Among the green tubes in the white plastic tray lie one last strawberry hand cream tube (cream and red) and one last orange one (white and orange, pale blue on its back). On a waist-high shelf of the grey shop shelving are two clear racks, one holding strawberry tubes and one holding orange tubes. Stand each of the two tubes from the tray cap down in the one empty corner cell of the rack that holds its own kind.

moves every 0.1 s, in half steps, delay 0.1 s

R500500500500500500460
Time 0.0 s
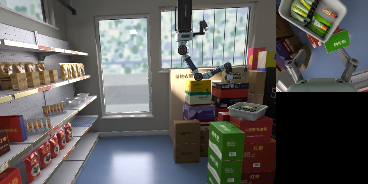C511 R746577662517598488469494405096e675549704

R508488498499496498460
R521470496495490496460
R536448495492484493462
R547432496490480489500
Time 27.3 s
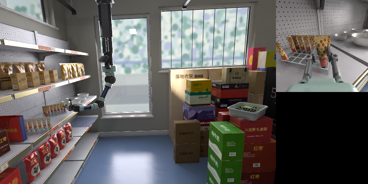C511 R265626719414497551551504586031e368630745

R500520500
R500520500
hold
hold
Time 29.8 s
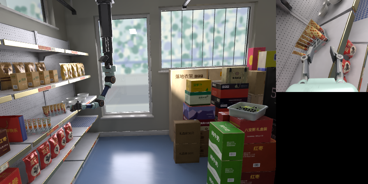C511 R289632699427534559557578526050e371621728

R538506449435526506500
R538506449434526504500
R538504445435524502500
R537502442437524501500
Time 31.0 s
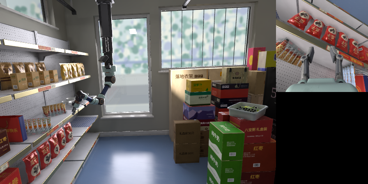C511 R315630664451587508533527409050e373615720

R552468443445538480500
R558464444445542476500
R560458444448544475500
R560456449451548472500
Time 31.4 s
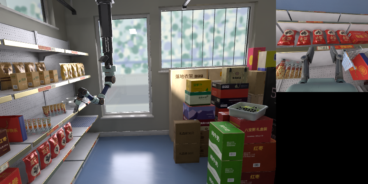C511 R327624652463591483506484401050e375614719

R562454450455550469500
R563452452457552466500
R565448453458554462500
R564448455462556459500
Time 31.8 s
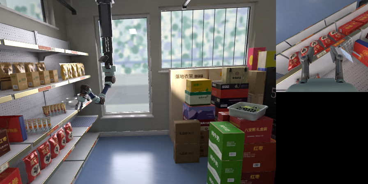C511 R340614641473589464464456418050e377612716

R565446456464556459500
R564446460467554458500
R554454466472546462500
R539466474479532470500
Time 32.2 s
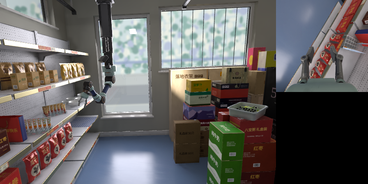C511 R354603632481585451423456454050e381608711

R525478485487520481500
hold
hold
R500500500500500500500
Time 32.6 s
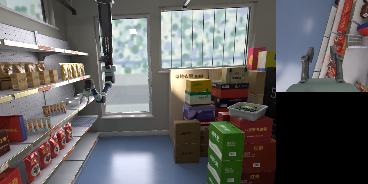C511 R360597628485582445411465472050e383607709

R500500500
hold
B502501503
B506504510
B512508521
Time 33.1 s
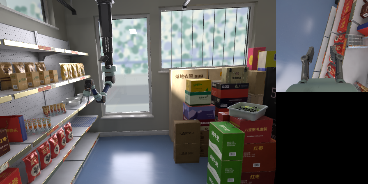C511 R361597628485582445411465472050e383607709

B518512533
B523516543
R501500498 B528520553
B532524561
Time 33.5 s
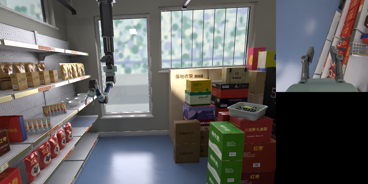C511 R380597619490582444414465464050e395607701

B536526568
B538528572
B540530576
B541531579
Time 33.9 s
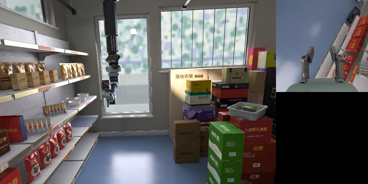C511 R424597603501582443422465448050e423607688

B541531579
B540530577
B540530575
B538528571
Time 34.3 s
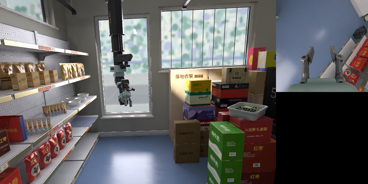C511 R481597598515582445437465431050e459607679

B535526567
B530522559
B526518549
B521515540
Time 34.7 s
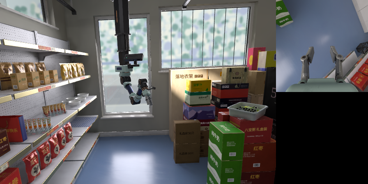C511 R528597603525582449452465420050e491607679

B516511529
B509506517
B505502508
B506499508
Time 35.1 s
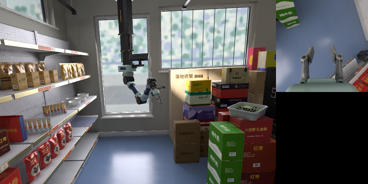C511 R550597609530582452460465416050e505607681

B515497517
B527495530
B538494543
B546493554
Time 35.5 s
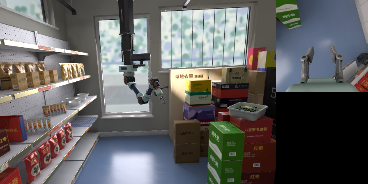C511 R563598609533582454465465413050e518607676

B554493563
B559493569
B564492574
B567492578
